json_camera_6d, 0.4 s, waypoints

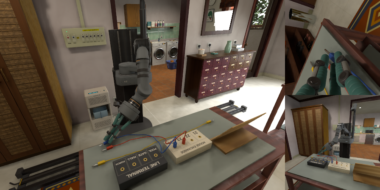R -167 214 665, -58 80 -16, -29 -2 96, 14. Base. Camera 521, -4 -90 -44
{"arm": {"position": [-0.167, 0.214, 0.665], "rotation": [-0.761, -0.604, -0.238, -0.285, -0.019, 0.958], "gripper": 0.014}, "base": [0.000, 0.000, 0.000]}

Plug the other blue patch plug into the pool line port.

{"arm": {"position": [-0.146, 0.152, 0.621], "rotation": [-0.928, -0.372, 0.030, 0.051, -0.048, 0.998], "gripper": 0.000}, "base": [0.000, 0.000, 0.000]}
